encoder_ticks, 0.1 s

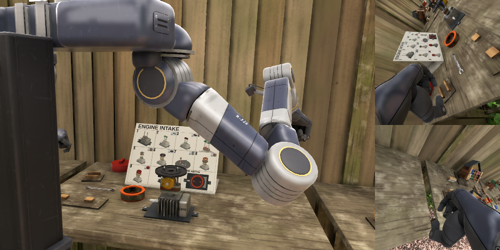R joints 87 61 -64 110 50 -89 25, 426 -431 313, 0 0 -100, 94 -34 0, 11, tips 17 29 107, 18 66 108, 6 44 74, -10 40 66, -21 39 59. L joints 87 60 -73 54 104 -82 -114, 421 518 151, 33 0 -94, -38 92 -13, 13, tips 17 -27 106, 17 -66 108, 6 -43 74, -10 -41 66, -21 -39 60. Torso joints 746. Base. Camera -467 -536 533, 88 43 -18, 45 -89 3
3033,2738,1325,3305,2614,1031,2334,11,17,29,107,18,66,108,6,44,74,-10,40,66,-21,39,59,3037,2728,1215,2666,3227,1115,753,13,17,-27,106,17,-66,108,6,-43,74,-10,-41,66,-21,-39,60,746,0,0,2048

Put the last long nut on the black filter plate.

3030,2739,1324,3301,2613,1032,2334,11,17,28,107,18,65,108,6,44,74,-10,40,66,-21,39,59,3033,2729,1215,2663,3227,1116,754,13,17,-28,107,17,-67,108,6,-43,73,-10,-41,65,-21,-40,59,746,34,5,2022
